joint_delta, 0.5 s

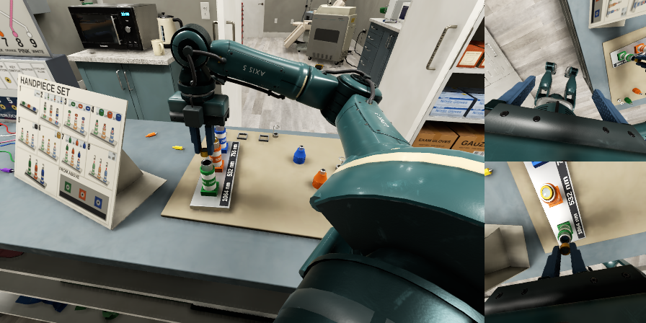R joints 85 62 -68 105 -87 107 -79, 436 -310 165, 0 1 -100, -85 -53 -1, 19. L joints 150 10 -109 80 -32 98 -117, 353 7 401, 0 0 -100, 0 -100 0, 110. Torso joints 373. Base. Head -47 38. Camera 88 -63 454, 54 -58 -62, -73 -68 0

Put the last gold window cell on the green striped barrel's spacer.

R482506495502487481492494 L500500500501500500500500 B500500500
